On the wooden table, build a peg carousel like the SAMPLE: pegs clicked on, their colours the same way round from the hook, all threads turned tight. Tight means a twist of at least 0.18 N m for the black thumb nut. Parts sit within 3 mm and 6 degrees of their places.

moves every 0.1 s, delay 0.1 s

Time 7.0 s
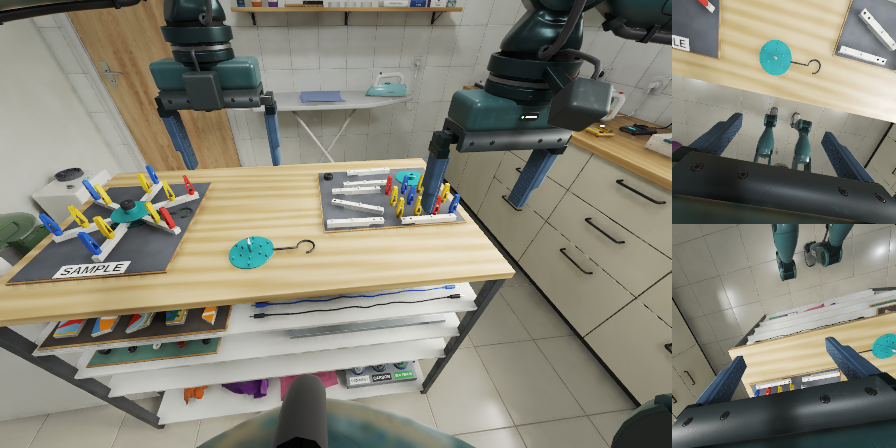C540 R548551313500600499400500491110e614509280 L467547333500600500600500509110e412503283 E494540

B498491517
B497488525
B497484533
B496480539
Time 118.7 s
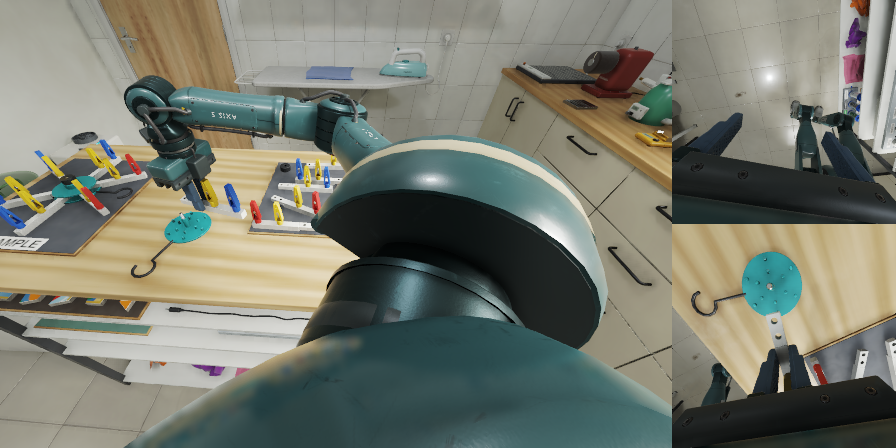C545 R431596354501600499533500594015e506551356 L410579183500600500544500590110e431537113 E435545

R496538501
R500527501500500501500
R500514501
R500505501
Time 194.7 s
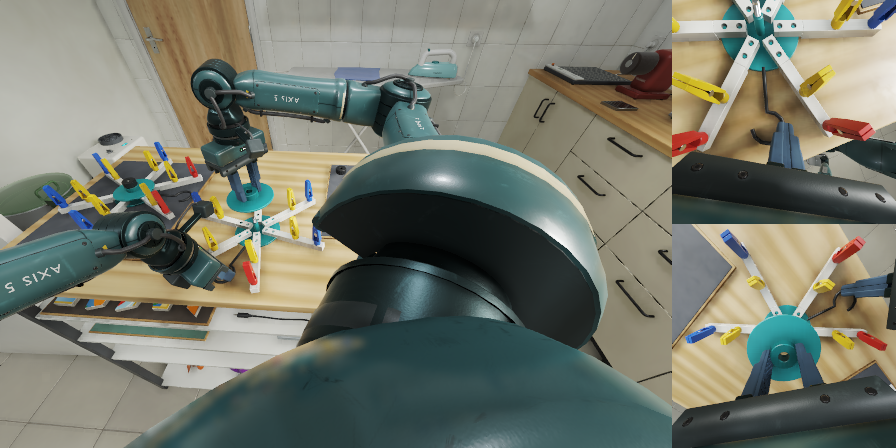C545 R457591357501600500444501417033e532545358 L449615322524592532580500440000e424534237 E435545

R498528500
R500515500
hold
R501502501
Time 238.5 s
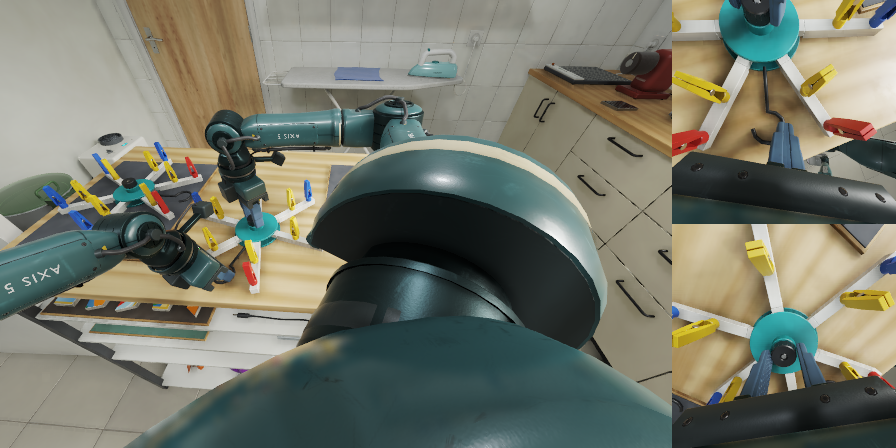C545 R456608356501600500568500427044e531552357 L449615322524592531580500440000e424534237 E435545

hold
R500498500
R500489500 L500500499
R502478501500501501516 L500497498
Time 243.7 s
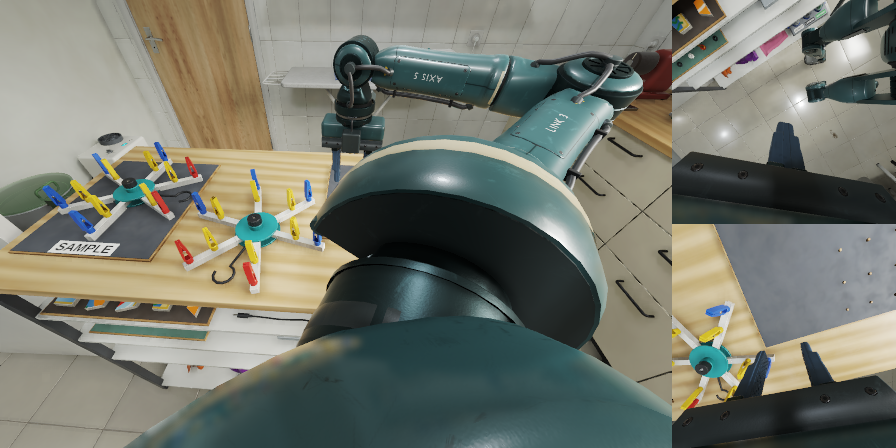C545 R511582360500600500600499491046e580532332 L424589234509599511564503423000e404513157 E435545

R466510497500462501500 L515511556506507498500
R466509497501462501500 L514511556506505498500
R466509497501461501500 L514510556505503498500
R465510497500461500500 L514510557505502498500
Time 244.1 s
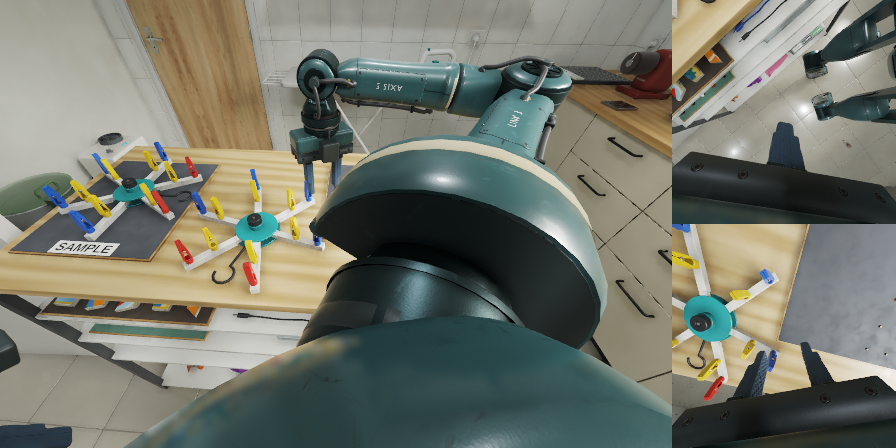C545 R496587359500600500588500547046e569536343 L431593257513598517555506417000e400516181 E435545

R465510497500461500500 L514511557505500498500
R466509498501462500500 L514511556504498497500
R466509497501461500500 L514511556504496497500
R466509497500461500500 L514510556504495496500
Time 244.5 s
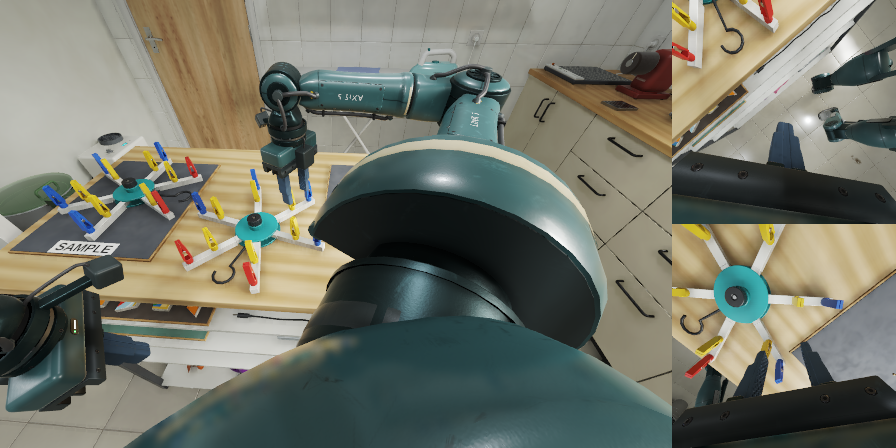C545 R481591358501600500548500588046e556540351 L437598281518596522555509417000e403522202 E435545

R466509497500461500500 L514510556503493496500
R466509498501461501500 L514510555502491495500
R466509498501462501500e468507507 L514510555501484493500
R470510498500466500500 L512510551500479492500
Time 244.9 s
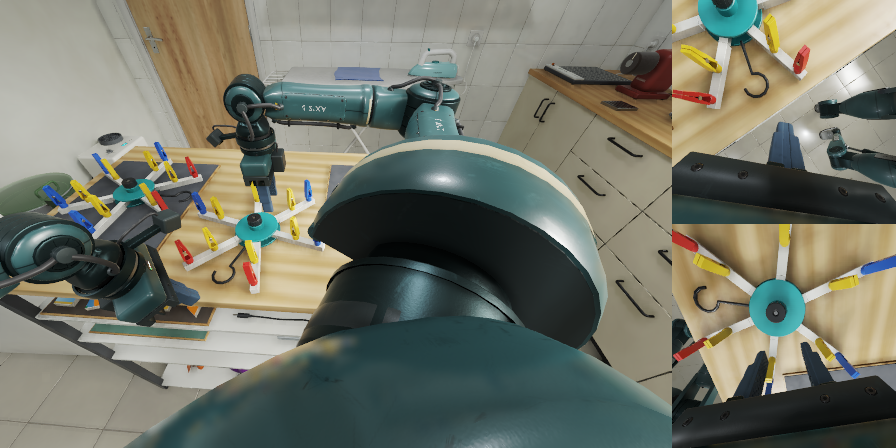C545 R465595357500600500485500599046e538546357 L445603307522594527566506425000e413533225 E435545

R478512498500475500500 L508513536499484494500
R489515499500486500500 L503515519500492497500
R496511499 L499511507
R499505499500498501500 L499505502
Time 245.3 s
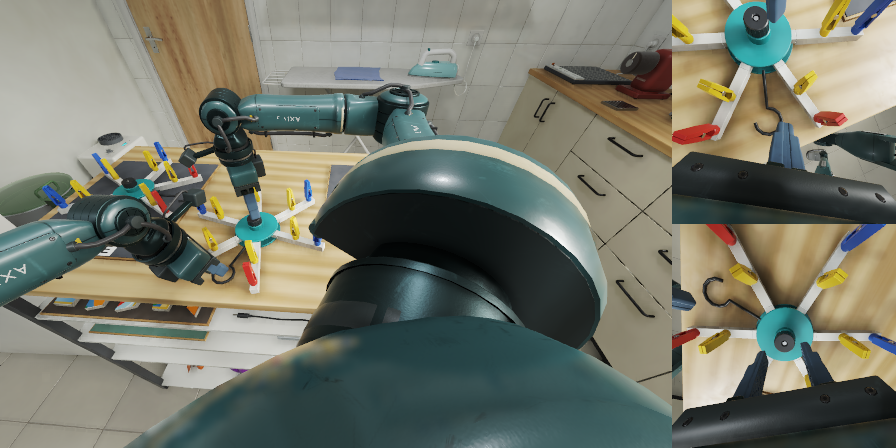C545 R457601356501600500455501589046e531548357 L449609320524592531579500439000e419539233 E435545

R500501500 L499501501500499500500
hold
hold
hold
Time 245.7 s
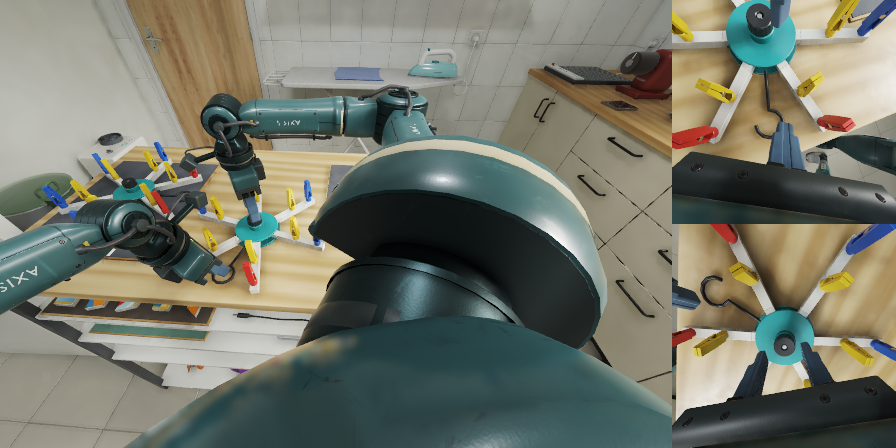C545 R457601356500600500454500589046e532548357 L449609321524592531580500439000e420539233 E435545

L500504502
L501509503
L502510502
L501508501
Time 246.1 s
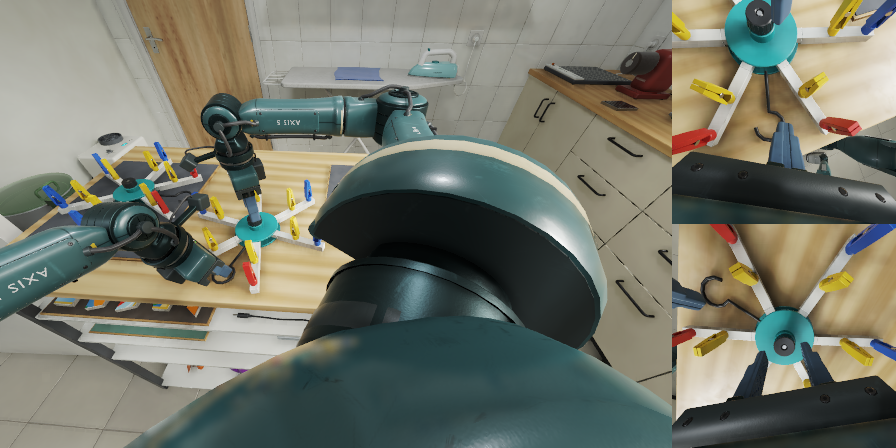C545 R457601356500600500454500589046e532548357 L449612322524592531580500439000e420541234 E435545

L500508500
L500508500
L500508500
L500507500
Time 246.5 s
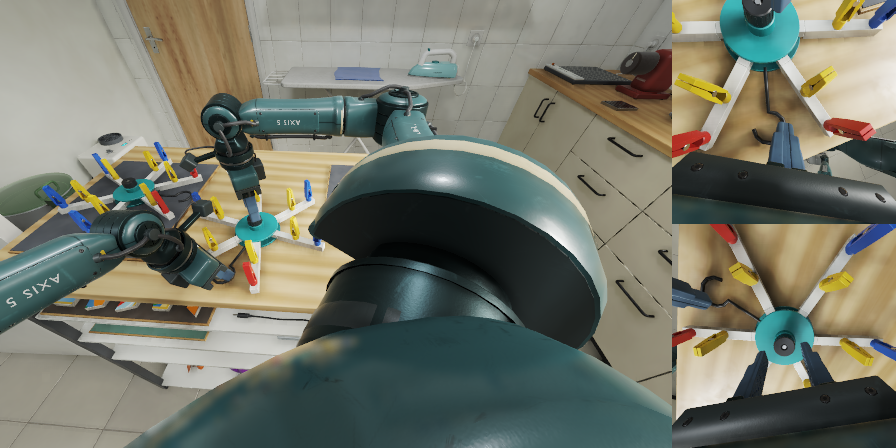C545 R457601356500600500454500589046e532548357 L449615322524592531580500439000e421542234 E435545

L500506500
hold
hold
L500505500
L500504500
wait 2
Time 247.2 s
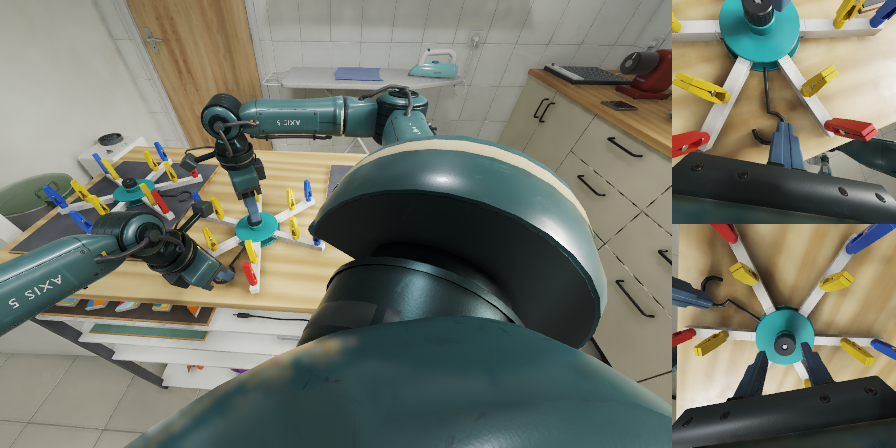C545 R457601356500600500454500589046e532548358 L449615322524592531580500439000e421543235 E435545

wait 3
R499507501
R499514501
R499517501
R500514500
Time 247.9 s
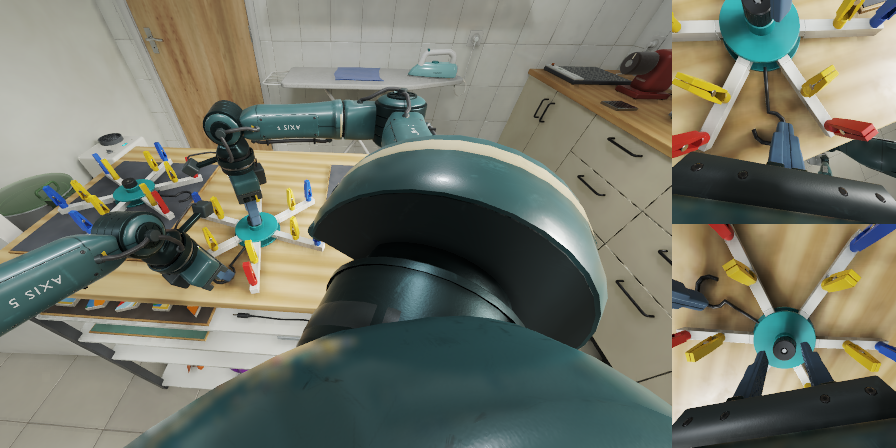C545 R457605356500600500454500589046e531549358 L449615322524592531580500439000e421543235 E435545

R500509500
hold
hold
R500500501500500500492
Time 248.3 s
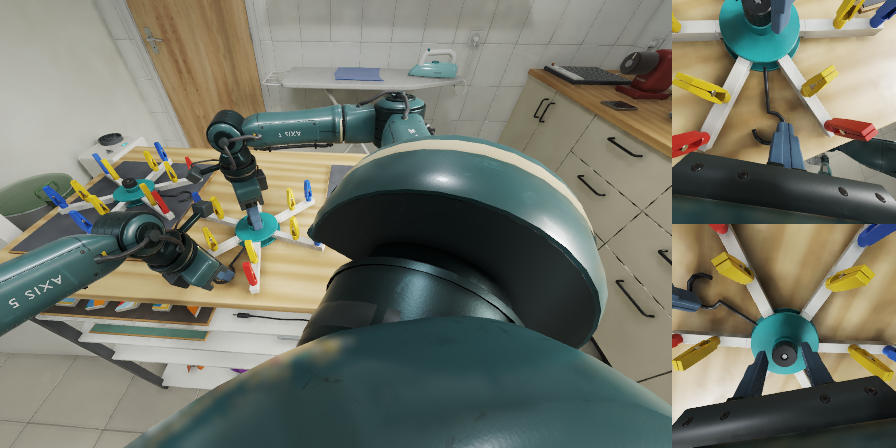C545 R457608356500600500454500589046e531550357 L449615322524592531580500439000e421543235 E435545

hold
R499500501500500500492
R499500500500500500492
R500500500500500500492
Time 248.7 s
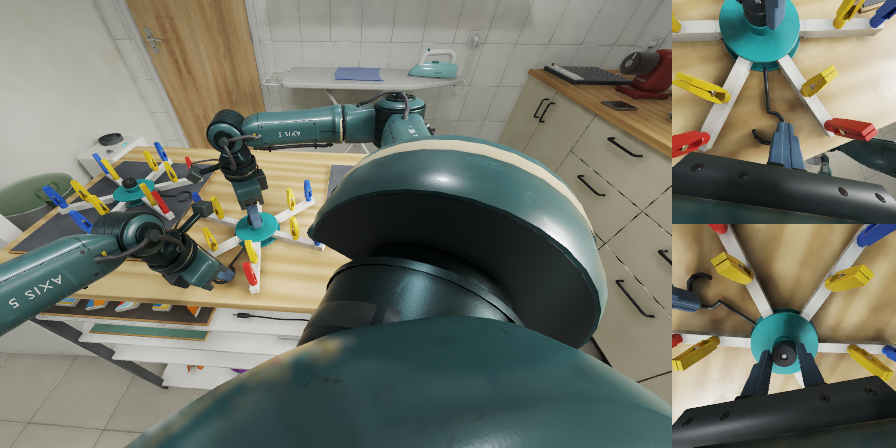C545 R457608356500600500454500589032e531550357 L449615322524592531580500439000e421543235 E435545

hold
hold
R500500500500500500492
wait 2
R499500500500477500500
R499500500501454500500
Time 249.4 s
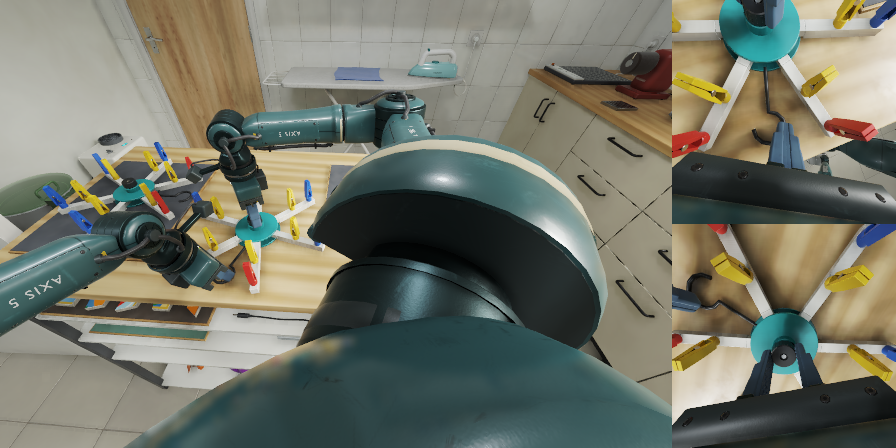C545 R457608356500600500452500588031e531550357 L449615322524592531580500439000e421543235 E435545

R500500500501443500500
R500500500501443499500
R500501500501442499500
R500501500500447500500
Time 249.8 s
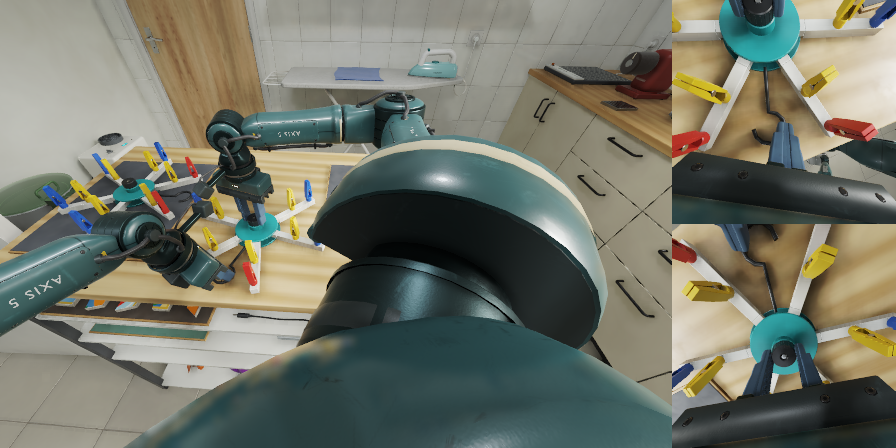C545 R457608356500600500403500525031e531550357 L449615322524592531580500439000e421543235 E435545

R500501500500466500500
hold
hold
hold
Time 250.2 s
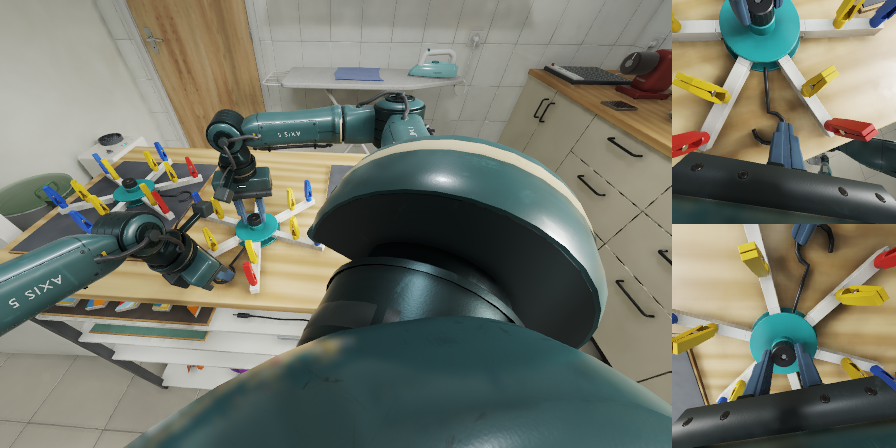C545 R456608357500600500401500484031e531550357 L449615322524592531580500439000e421543235 E435545

R499501500500500500506
R498501500
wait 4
R498501501
R497501501
hold
hold
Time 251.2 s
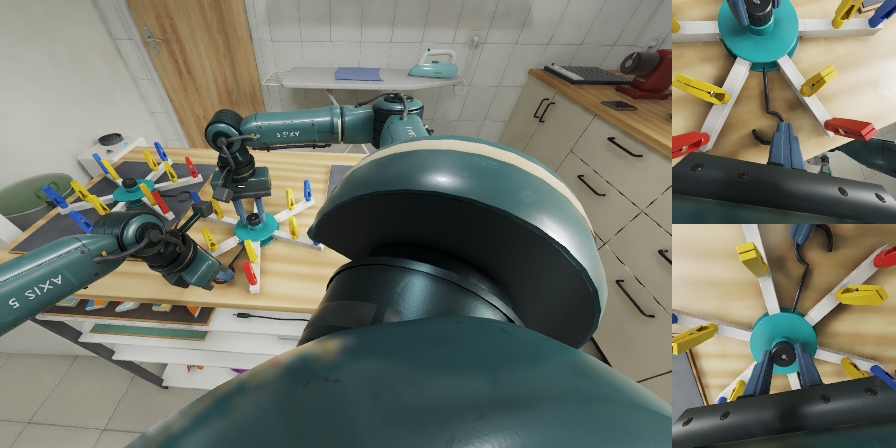C545 R456608357500600500401500484031e531550357 L449615322524592531580500439000e421543235 E435545

hold
R499501500499523500500
R499501500499547500500e500498500
R499501500499556500500
R499501500499553500500
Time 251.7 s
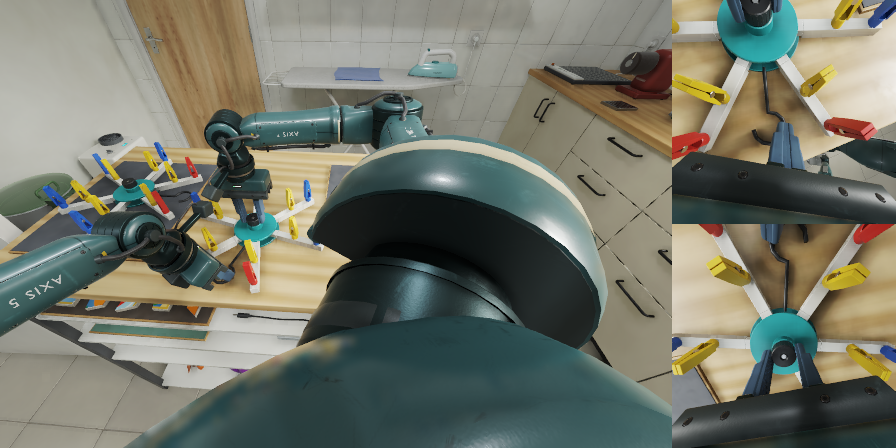C545 R456608357500600500401500517031e530551357 L449615322524592531580500439000e421543235 E435545

R499500500500534500500
R499500500500513500500
hold
hold
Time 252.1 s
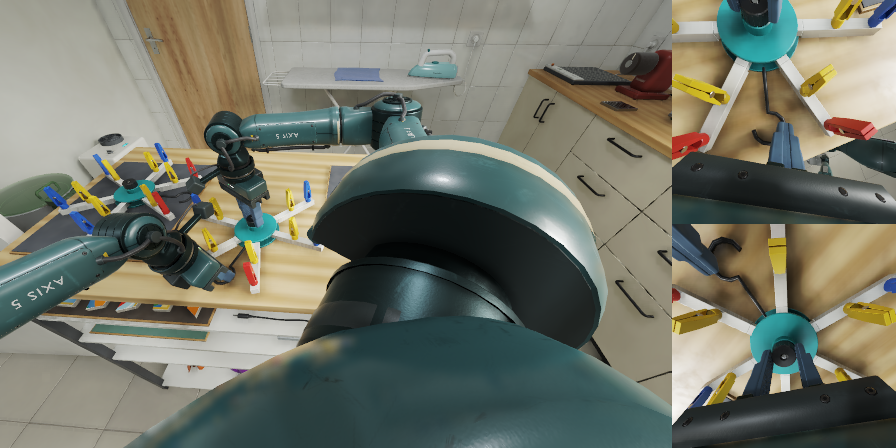C545 R456609357500600500422500563031e530551357 L449616322524592531580500439000e421543235 E435545

R499500500499523501500
R499500500499542501500
R500500500500533500500
R500500501500513500500
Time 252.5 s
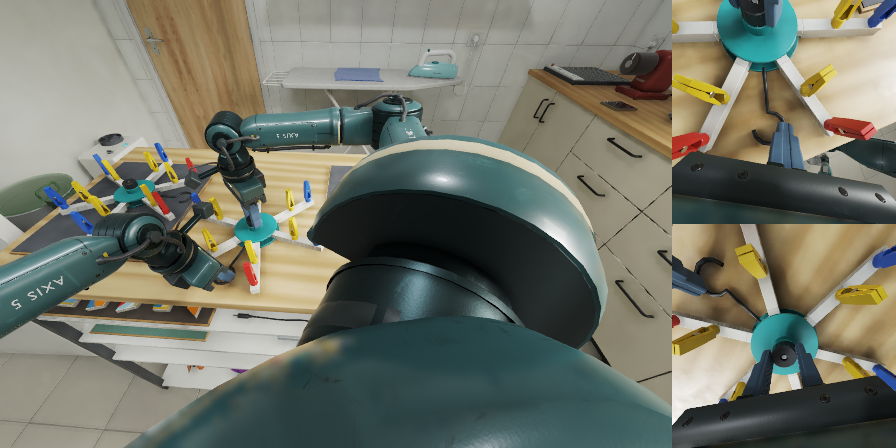C545 R456609356500600500450500586032e530551357 L449616322524592531580500439000e421543235 E435545

hold
hold
R500501501500512500500
R500501501500522500500
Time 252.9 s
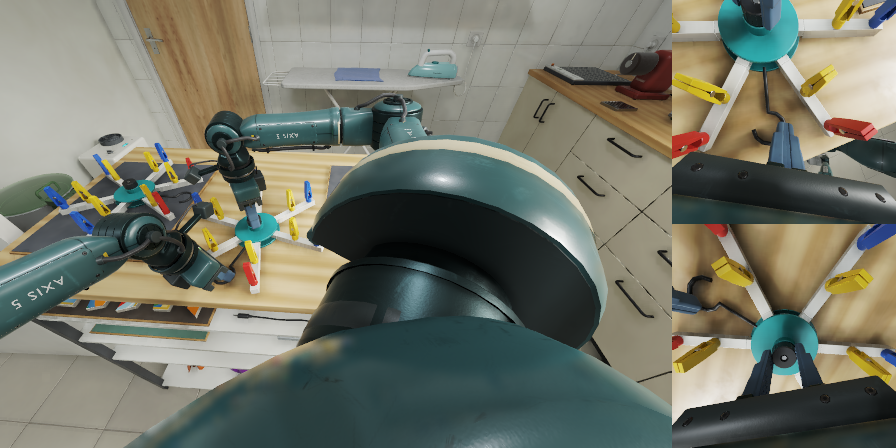C545 R456609356500600500454500589031e530551357 L449616322524592531580500439000e421543235 E435545

R500500501500517500500
hold
R499500501500501500500
R499500501500500500506
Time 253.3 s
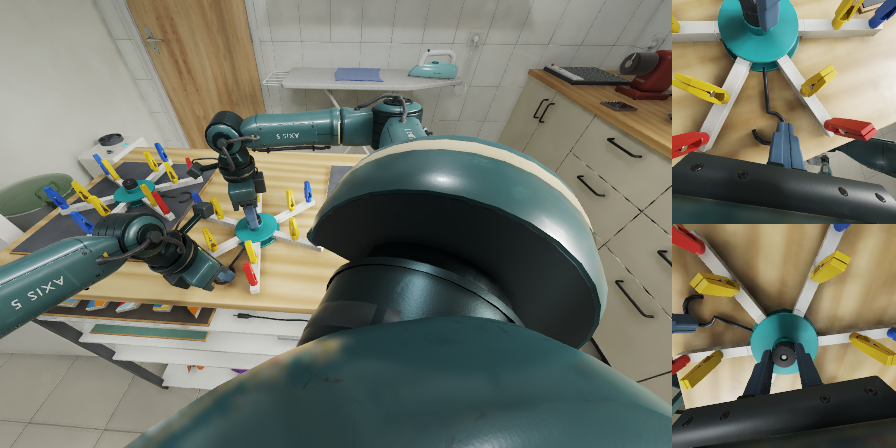C545 R456609357500600500474500597030e531552357 L449616322524592531580500439000e421543235 E435545

R499500501500502500500
R500500500500512500500
R500500500500520500500
R500501500500515500500
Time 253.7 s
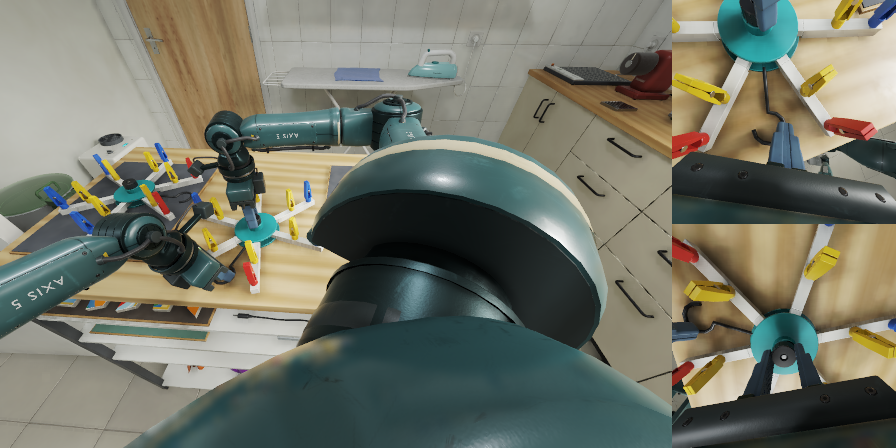C545 R456609357500600500485500599030e530552357 L449616322524592531580500439000e421543235 E435545

R499501500500507500506
hold
hold
R499500501500512500500
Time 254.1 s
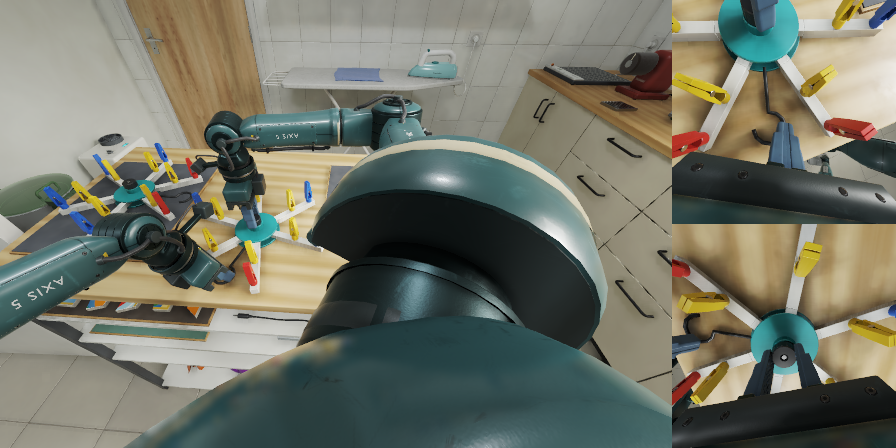C545 R456609357500600500494500600030e530552357 L449616322524592531580500439000e421543235 E435545

R499500500500522500500
R500500501500517501500
R500501500500507501500
hold
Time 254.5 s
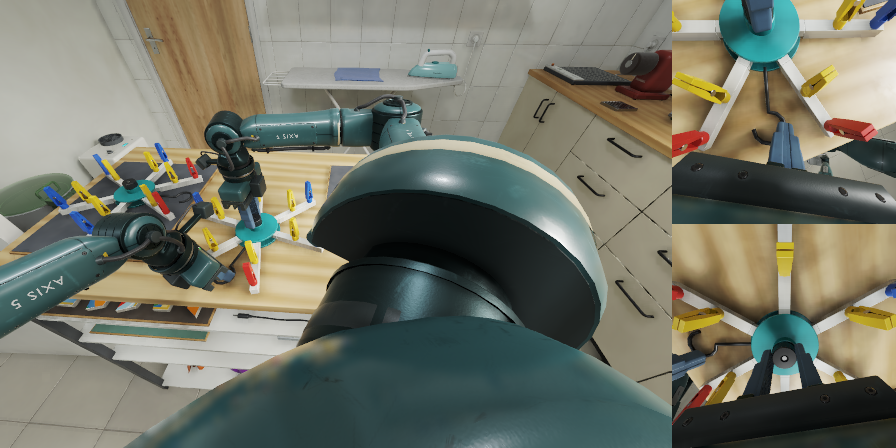C545 R456609357500600500514500599031e530552357 L449616322524592531580500439000e421543235 E435545

hold
R500501500500501500514
hold
R500500501
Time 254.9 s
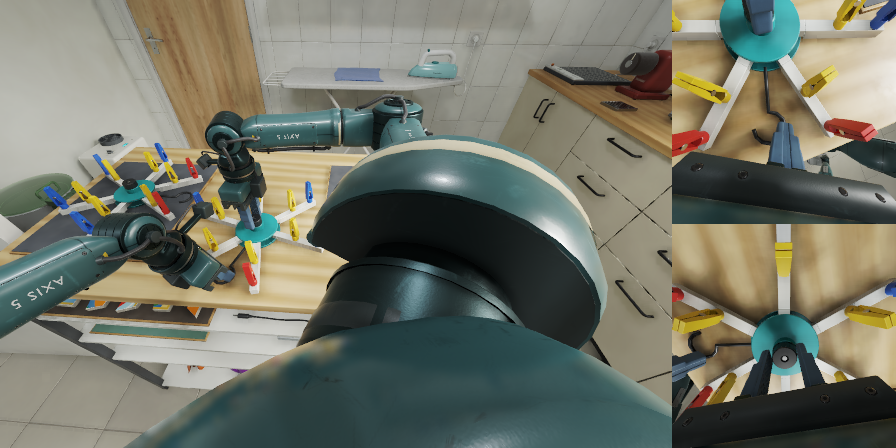C545 R456609356500600500515500599044e531552357 L449616322524592531580500439000e421543235 E435545

hold
R499498501
R500489500e499494501 L500501499
R503480500500501500516 L500497497
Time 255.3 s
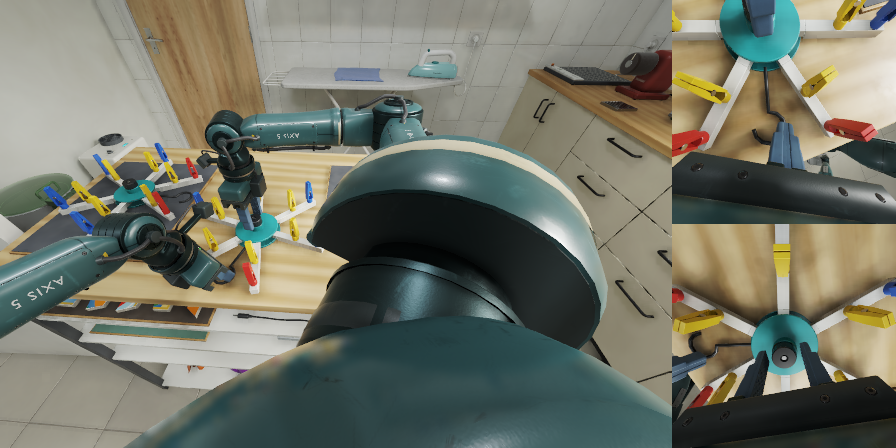C545 R456607357500600500516500599044e531551357 L449615322524592531580500439000e421543235 E435545

R519476502500505500500 L499492494500502501500
R537478503500510499500 L498488489501505502540
R549482503499513500500 L493487474501512505540
R553486503499514500500 L489488459501517507540
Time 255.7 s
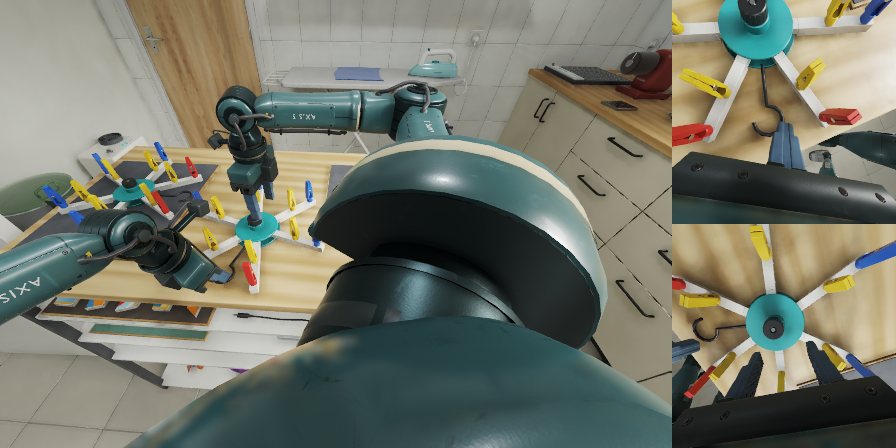C545 R469597357500600500528500596060e544545355 L447611316523593530574503433006e416538230 E435545

R555486504500514500500 L485488450500516507540
R554486504500514499500 L486488448499512506535
R555486504499515499500 L486487448498509505500
R555486504499515500500e547485467 L486488448497506504500
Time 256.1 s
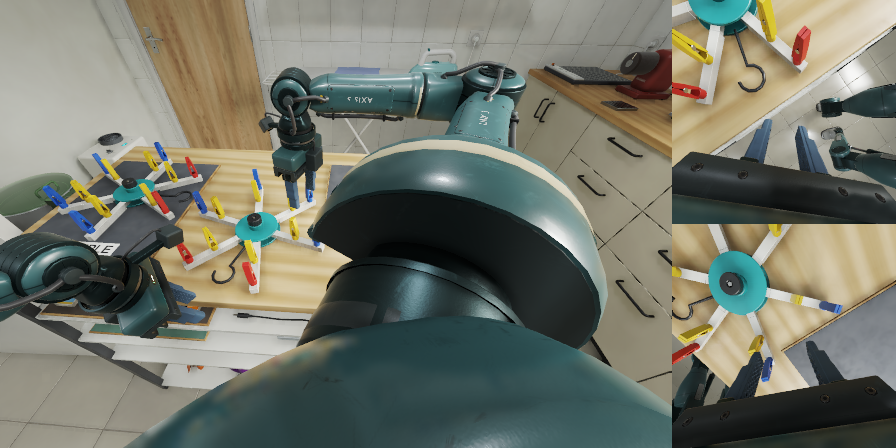C545 R493591359500600500548500588060e566536345 L441606295519595526559510420042e406529214 E435545

R555486504500514500500e545489463 L485488448497505504500
R554486504500514500500 L485487448496504504500
R554486504500515499500 L486487447496502503500
R554486505500515499500 L486488447496500502500
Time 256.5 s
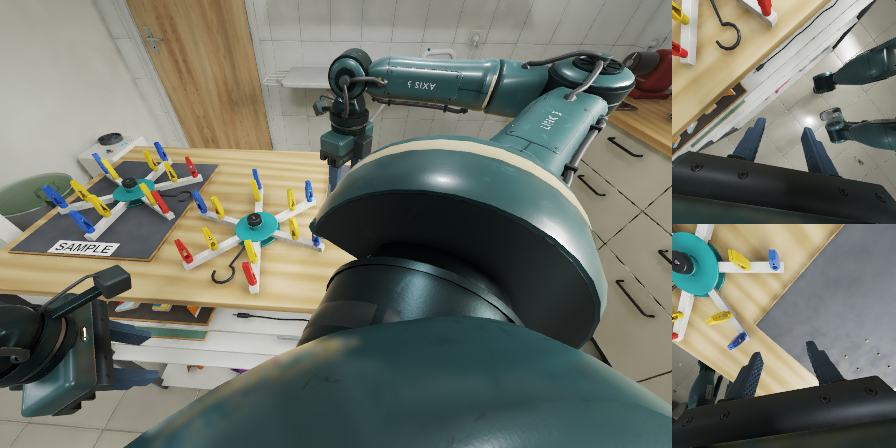C545 R513585360499600500564500577060e580532332 L436601275516596521554510416050e402522200 E435545

R553486505500514499500 L485488447496499502500e498484453
R551487504500513500500 L485488448495498502500
R541490503500511500500e515500471 L486487448495496502500
R529493502500508499500 L485487447495494501500
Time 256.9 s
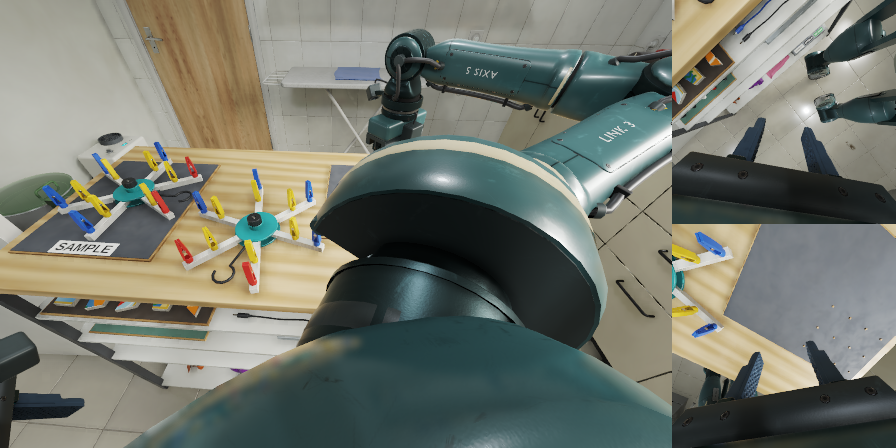C545 R535579361499600500578500563060e592528315 L429595253512598517555507417050e400516180 E435545

R514497501 L485488447495492501500
R504499500 L485488447495490501500
L485487447494488501500
R500500501500500500500 L485487447494486501500
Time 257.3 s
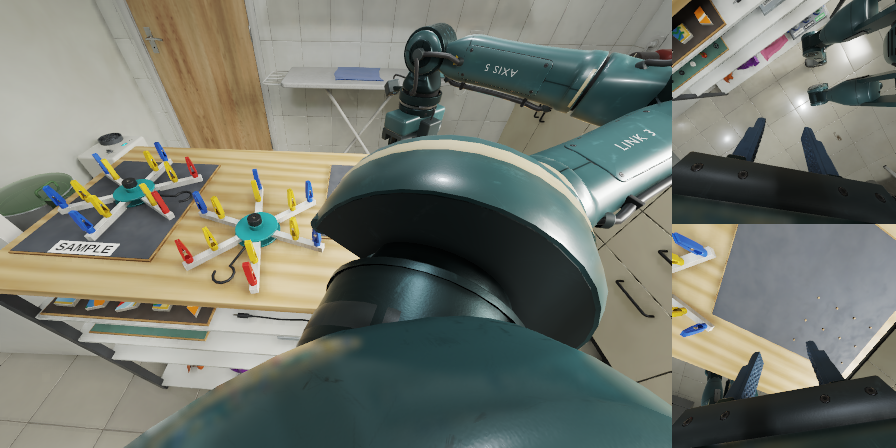C545 R540578362500600500581500559060e594529310 L422589228508599511567503426050e406514151 E435545

L486488448495485501500e525506448
L485488447495486501500
L485487448495492502500
L485487447495497502500
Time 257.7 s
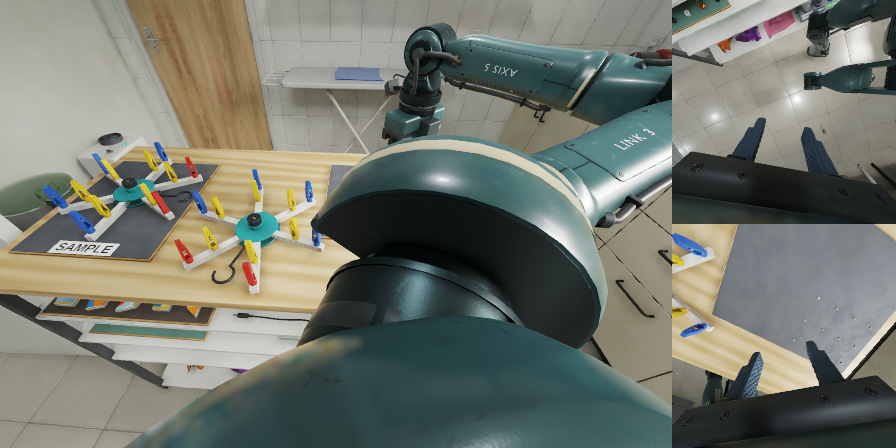C545 R540578362500600500581500559060e594529310 L417585209505600507579501438050e414517134 E435545

L486487449496499503500
L487488452496500503500
L489491461496500502500
L492494472
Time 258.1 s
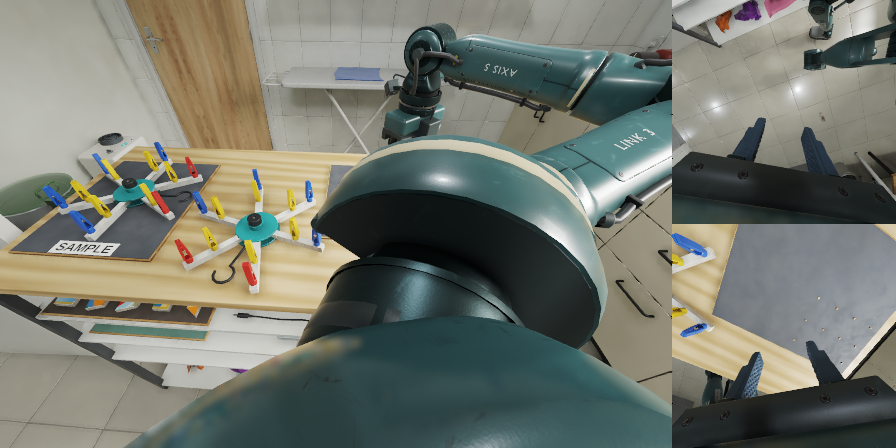C545 R540578362500600500581500559060e594529310 L411579189501600502579501439050e427530116 E435545

L495497485
hold
hold
hold
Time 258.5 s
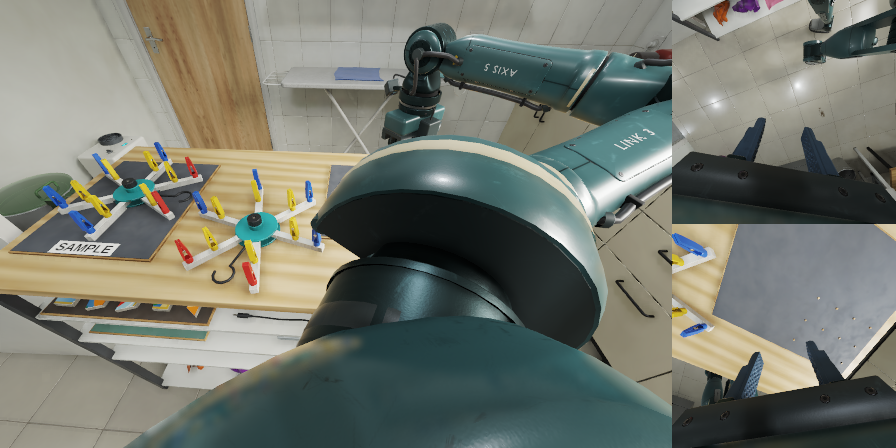C545 R540578362500600500581500559060e594529310 L410578183500600501579500439050e432535112 E435545

hold
hold
hold
hold
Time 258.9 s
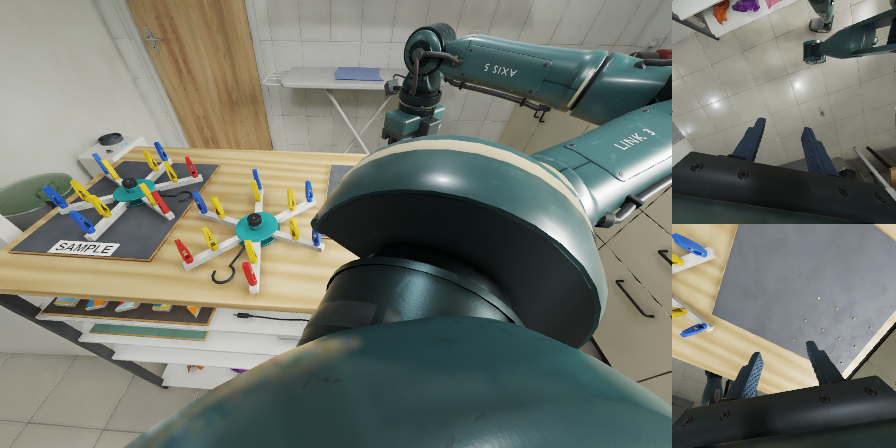C545 R540578362500600500581500559060e594529310 L410578183500600501579500439050e432535112 E435545

hold
hold
hold
hold
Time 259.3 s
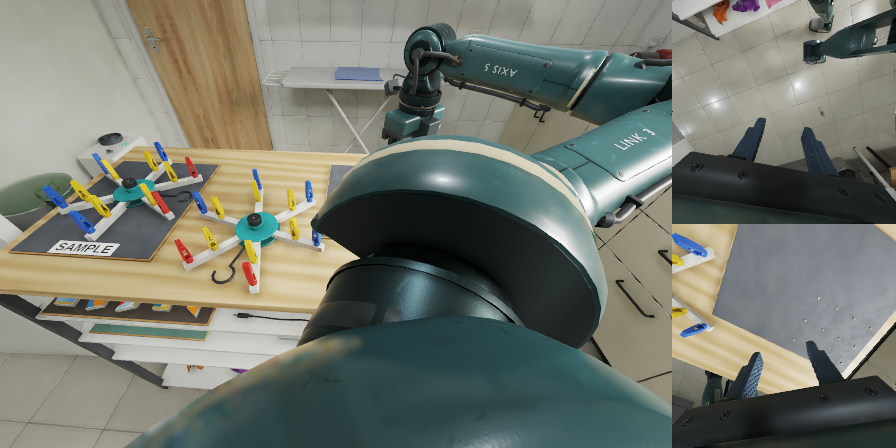C545 R540578362500600500581500559060e594529310 L410578183500600501579500439050e432535112 E435545

done
